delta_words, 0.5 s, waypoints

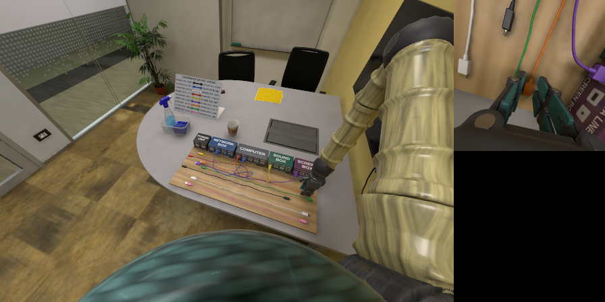R 438 842 447, 1 100 0, 27 0 96, 25. Camera 887, 0 75 66, 100 0 0

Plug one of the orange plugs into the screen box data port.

R down 18 tipaway 0
